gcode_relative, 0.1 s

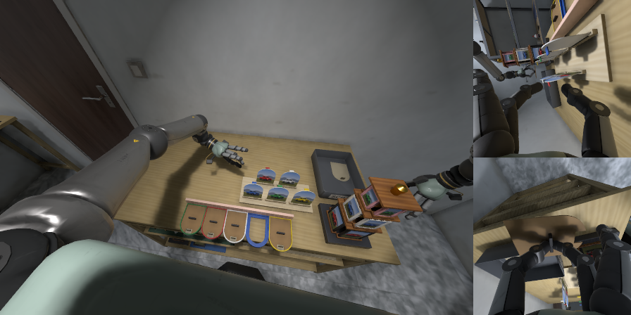R 552 -592 131, 4 25 -97, -99 16 0, 0, tips 0 -11 143, 23 77 146, 0 6 146, -23 77 145. L 581 88 152, -31 -89 -34, 26 26 -93, 30, tips 0 24 145, 23 -100 131, 0 -23 146, -23 -103 129. Base. Head 11 50. Camera 132 13 744, 63 13 -77, 19 -98 0

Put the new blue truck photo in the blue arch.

T2 G91 G1 X-9.3 Y-10.5 Z-3.2 A-1.9 B3.5 C-0.2 S29.7
